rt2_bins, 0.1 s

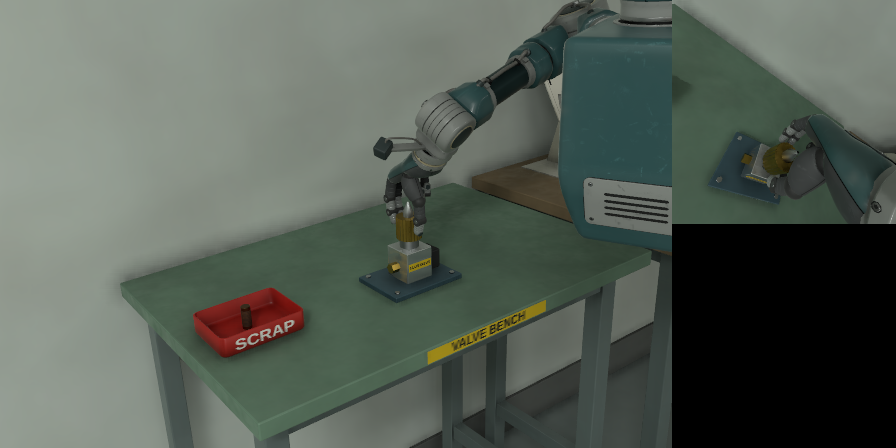R 467 -225 115, -2 -1 -100, 85 -53 -1, 54, tips 15 13 124, 23 81 125, 6 81 125, -10 41 66, -22 39 59. Base. Camera -107 854 604, 52 -77 -37, -84 -54 -6

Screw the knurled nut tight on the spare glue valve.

0 127 128 128 128 128 168 112 128 128 128 128 128 128 128 128 128 128 128 128 128 128 128 128 128 128
